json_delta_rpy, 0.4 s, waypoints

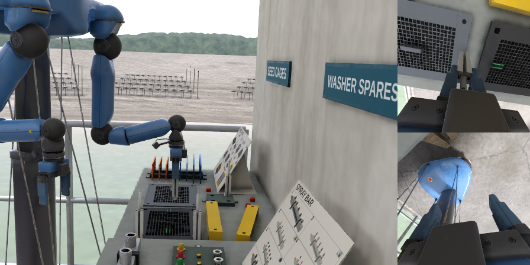R 165 -215 995, 0 0 -100, 0 -100 0, 94. L 356 314 963, 0 0 -100, 41 -91 0, 25. Base. Camera 1091 -1287 1459, -36 92 -17, 93 37 4

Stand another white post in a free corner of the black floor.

{"right": {"position": {"x": -0.3, "y": -0.1, "z": 0.0}}, "left": {"position": {"x": -54.6, "y": -87.7, "z": -6.6}, "rotation": {"roll": 0.0, "pitch": 0.0, "yaw": 0.5}, "grip": 0.15}}
